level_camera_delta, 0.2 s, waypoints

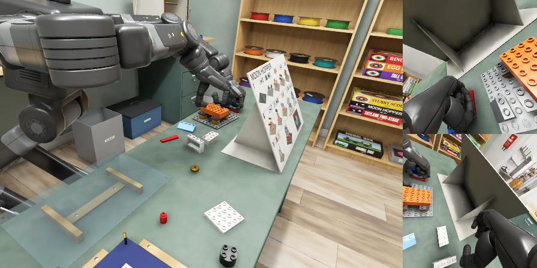R 58 275 658, 1 100 -1, 99 -1 17, 24, tips 17 19 106, 16 74 108, 6 43 74, -10 40 66, -22 39 59. L 177 412 982, 0 100 -1, -87 0 50, 0, tips 17 -39 106, 20 -50 106, 6 -44 68, -10 -41 61, -22 -40 55. Base. Camera 1173, 4 49 87, 100 -8 0

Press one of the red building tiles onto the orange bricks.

R501501500500500500499t500500500i500500500m500500499r500500500l501500499 L514505494500500501500t500497498i500502499m500500498r500499498l501500498 B500500500
